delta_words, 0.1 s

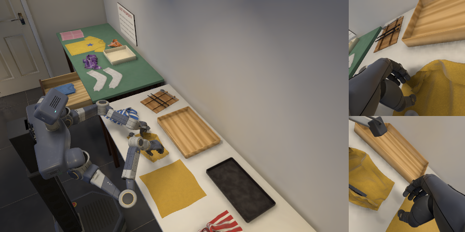R -121 1226 1040, 7 100 6, 76 -9 64, 31, tips 15 24 124, 21 70 125, 4 69 125, -12 70 122, -27 72 109. L -222 1313 1298, 2 100 5, -30 5 -95, 34, tips 15 -22 124, 21 -71 125, 4 -72 125, -12 -72 122, -27 -74 109. Base. Camera 2159, 0 66 75, 100 0 0

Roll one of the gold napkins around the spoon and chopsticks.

R right 0 tipaway 0 open 1t500500500i500500500m500500500r500500500l500500500 L right 1 down 4 open 1t500500500i500500500m500501500r500500500l500500500 B500500500
